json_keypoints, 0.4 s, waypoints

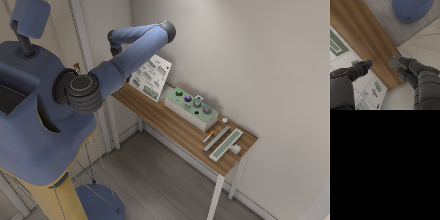R 696 73 116, 0 0 -100, -58 82 0, 65, tips 0 -44 176, 15 44 178, -15 43 178. Base. Camera -536 -935 1441, 61 32 -72, 47 -88 0
{"arm": {"points": [695.7, 72.8, 236.4, 720.4, 38.0, 116.4, 671.1, 107.8, 116.4], "thumb": [0.0, -44.5, 176.4], "index": [15.2, 43.5, 177.9], "middle": [-15.2, 43.4, 177.6]}, "base": [0.0, 0.0, 0.000]}

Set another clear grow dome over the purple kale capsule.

{"arm": {"points": [690.2, 116.9, 203.5, 716.6, 84.3, 83.2, 664.1, 151.9, 83.8], "thumb": [0.0, -43.9, 176.4], "index": [15.2, 43.9, 177.9], "middle": [-15.2, 43.7, 177.7]}}
